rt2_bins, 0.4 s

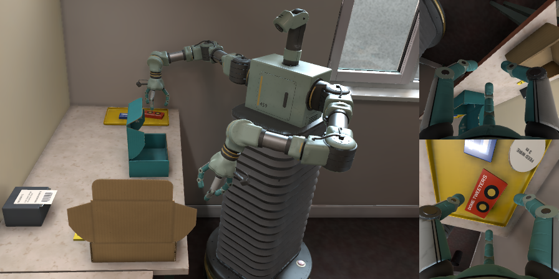R 84 -727 847, 3 2 -100, -84 -55 -4, 98, tips 0 -57 147, 49 28 147, -50 29 146. L 537 66 914, 20 -26 -94, 83 55 3, 50, tips 0 33 146, 29 -16 147, -29 -17 146. Base. Camera 1331 706 1627, -69 -57 -46, -67 74 8

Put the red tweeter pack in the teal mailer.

0 132 127 98 128 128 130 79 128 128 127 128 128 127 129 128 128 128 128 128 128 128 128 164 128 128 128 128 128 128 128 128 128 128 128 128
